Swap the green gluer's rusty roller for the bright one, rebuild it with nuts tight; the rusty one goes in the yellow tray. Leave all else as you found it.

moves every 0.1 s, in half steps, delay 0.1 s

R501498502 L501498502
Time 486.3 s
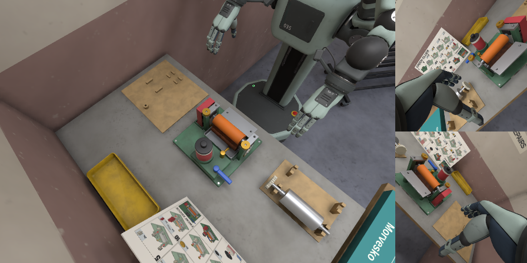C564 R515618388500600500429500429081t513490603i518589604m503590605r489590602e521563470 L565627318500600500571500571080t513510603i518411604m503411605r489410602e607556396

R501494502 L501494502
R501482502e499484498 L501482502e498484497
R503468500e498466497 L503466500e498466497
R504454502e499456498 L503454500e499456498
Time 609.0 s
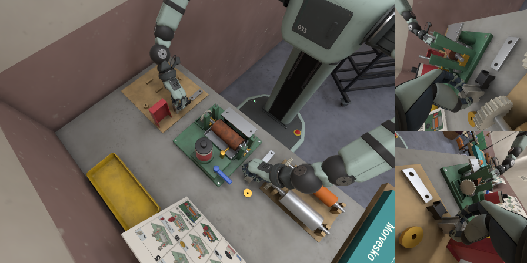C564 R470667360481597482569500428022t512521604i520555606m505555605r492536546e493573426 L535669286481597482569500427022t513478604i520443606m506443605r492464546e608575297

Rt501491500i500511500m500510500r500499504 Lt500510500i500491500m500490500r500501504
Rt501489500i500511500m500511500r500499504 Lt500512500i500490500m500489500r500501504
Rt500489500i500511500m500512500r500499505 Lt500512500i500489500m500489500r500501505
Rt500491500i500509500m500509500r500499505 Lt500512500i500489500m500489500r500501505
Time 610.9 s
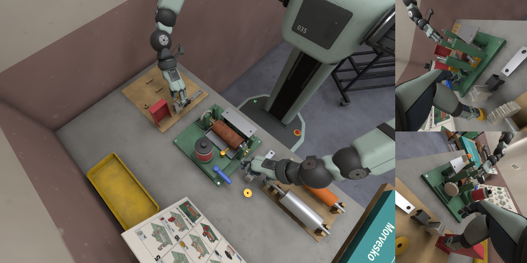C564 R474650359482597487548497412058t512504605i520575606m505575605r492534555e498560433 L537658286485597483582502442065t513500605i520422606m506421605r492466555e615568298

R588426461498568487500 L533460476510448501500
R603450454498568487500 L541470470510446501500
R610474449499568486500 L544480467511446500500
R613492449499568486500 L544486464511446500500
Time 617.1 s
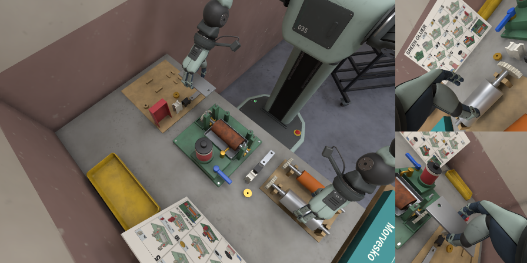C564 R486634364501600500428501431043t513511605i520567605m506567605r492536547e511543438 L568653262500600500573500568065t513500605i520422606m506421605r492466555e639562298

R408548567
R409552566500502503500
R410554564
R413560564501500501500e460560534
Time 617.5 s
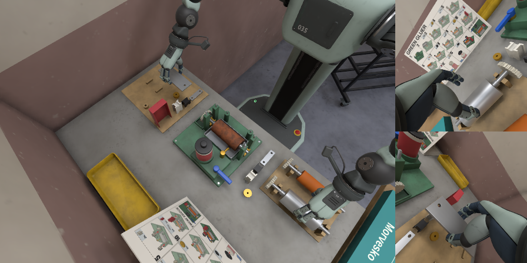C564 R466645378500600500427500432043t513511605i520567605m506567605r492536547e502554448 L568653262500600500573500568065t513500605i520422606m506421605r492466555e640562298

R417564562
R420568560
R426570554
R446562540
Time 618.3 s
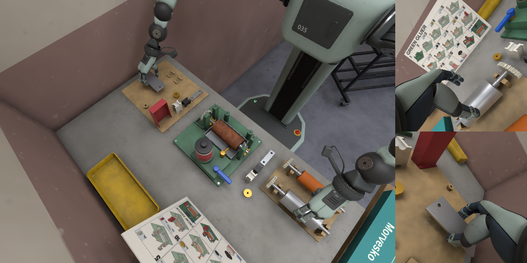C564 R440670395501600500427500432043t513511605i520567605m506567605r492536547e492573451 L568653262500600500573500568065t513500605i520422606m506421605r492466555e639562298

R503506500
hold
hold
hold
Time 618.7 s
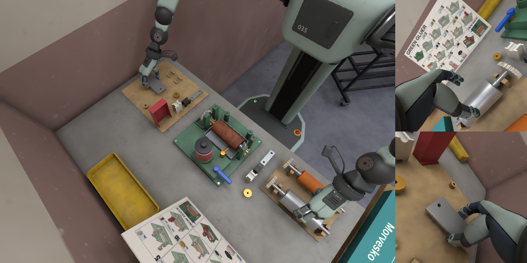C564 R440673395500600500427500432043t513511605i520567605m506567605r492536547e492575450 L568653262500600500573500568065t513500605i520422606m506421605r492466555e640562298

hold
hold
R504496498
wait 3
R501500501
R501502501
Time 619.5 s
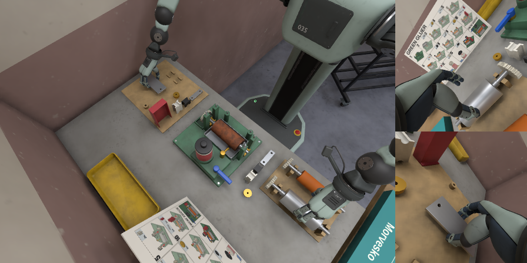C564 R440673395500600500427500432043t513511605i520567605m506567605r492536547e492575450 L568653262500600500573500568065t513500605i520422606m506421605r492466555e639562298

R501504501
R501506501
R503506500
R501498501
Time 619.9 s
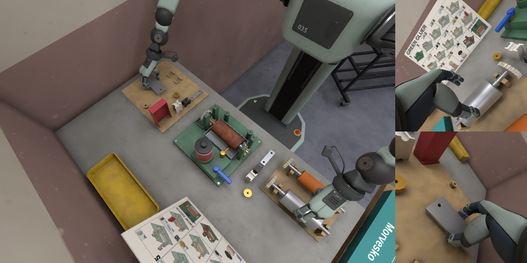C564 R440674395500600500427500432043t513511605i520567605m506567605r492536547e491576450 L568653262500600500573500568065t513500605i520422606m506421605r492466555e639562298

hold
R501498501
hold
hold
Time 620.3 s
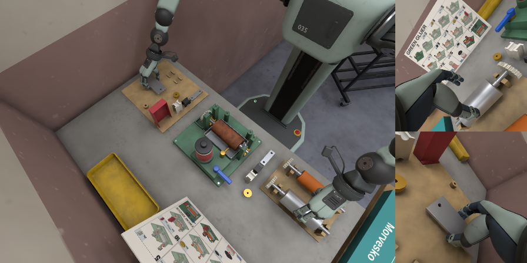C564 R440674395500600500427500432043t513511604i520567605m506567605r492536547e491576450 L568653262500600500573500568065t513500605i520422606m506421605r492466555e639562298

hold
Rt502517497m499491498
Rt501508499i500496499m499496499
Rt499500500i500501500m501500500
Rt499500500m501501500
Rt500499500i500501500
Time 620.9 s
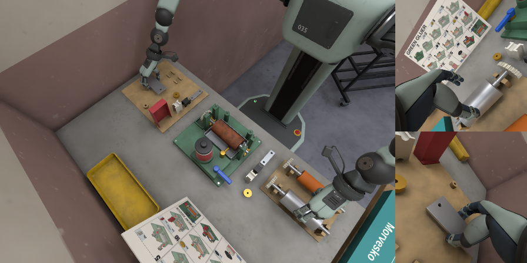C564 R440674395500600500427500432045t513510604i520568605m506568605r492536547e491576450 L568653262500600500573500568065t513500605i520422606m506421605r492466555e639562298

Ri500501500m500501500
Rt500499500i500502500m500502500
Rt500495500i500505500m500505500r500500501
Rt500492500i500508500m499508500r500499504
Rt500492500i500508500m499508500
Rr500499505
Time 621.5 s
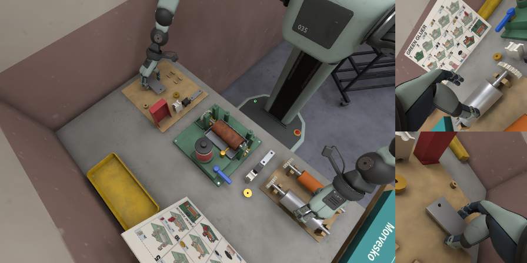C564 R440674395500600500427500432056t513505605i520573605m506573605r492535548e491576450 L568653262500600500573500568065t513500605i520422606m506421605r492466555e639562298

Rr500499505
hold
hold
hold
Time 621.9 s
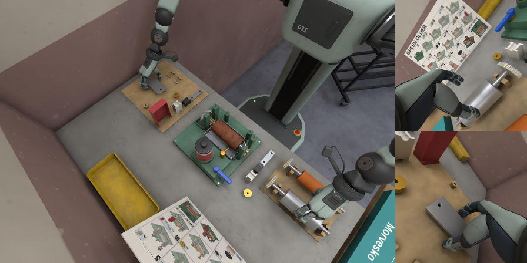C564 R440674395500600500427500432066t513500605i520578605m505578605r492534554e491576450 L568653262500600500573500568065t513500605i520422606m506421605r492466555e639562298

R503496500
R503492500
R501482501
R501474501
R511462494
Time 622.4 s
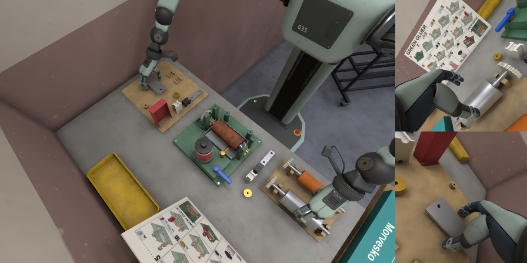C564 R440672394500600500427500432066t513500605i520578605m505578605r492534555e492574450 L568653262500600500573500568065t513500605i520422606m506421605r492466555e639562298

R525450482
R544442462
R567440440
R582444426
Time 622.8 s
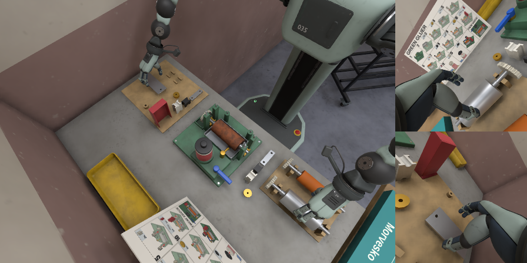C564 R445663390500600500427500432066t513500605i520578605m505578605r492534555e495567450 L568653262500600500573500568065t513500605i520422606m506421605r492466555e639562298

R588450423
R590456420
R592462419499500499500e525464438
R592466419e527470432
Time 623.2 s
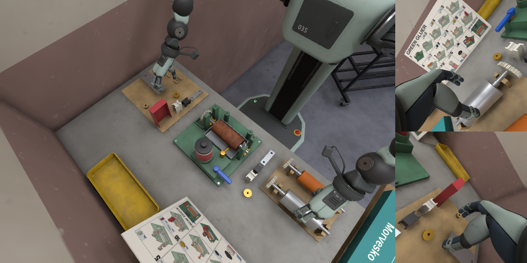C564 R466651372500600500427500431066t513500605i520578605m505578605r492534555e501554437 L568653262500600500573500568065t513500605i520422606m506421605r492466555e639562298

R592468419
R593470417
R596474417
R596478417
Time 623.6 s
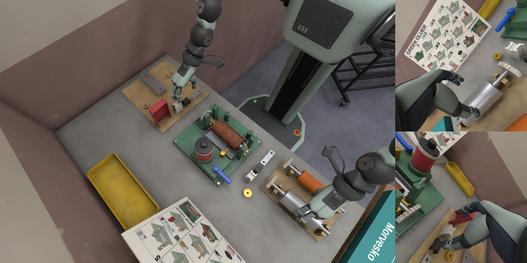C564 R484645356500600500427500432066t513500605i520578605m505578605r492534555e508549424 L568653262500600500573500568065t513500605i520422606m506421605r492466555e639562298

R596482417
R593490420
R591500423499498499500
R575514436
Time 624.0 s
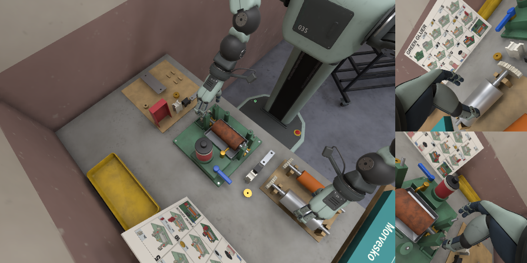C564 R506641336500600501427500432066t513500605i520578605m505578605r492534555e524547402 L568653262500600500573500568065t513500605i520422606m506421605r492466555e639562298

R551526457
R528528479
R507520496
R500512503
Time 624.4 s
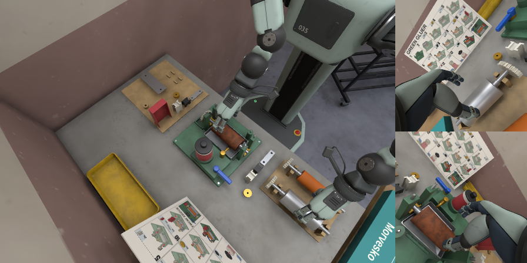C564 R516646328500600500427500431066t513500605i520578605m505578605r492534555e528550395 L568654262500600500573500568065t513500605i520422606m506421605r492466555e639562298

R499506504
hold
hold
hold
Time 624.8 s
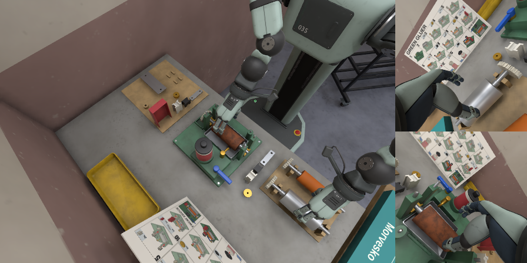C564 R516648328500600500427500431066t513500605i520578605m505578605r492534555e528551394 L568653262500600500573500568065t513500605i520422606m506421605r492466555e639562298

hold
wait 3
R499500504
hold
hold
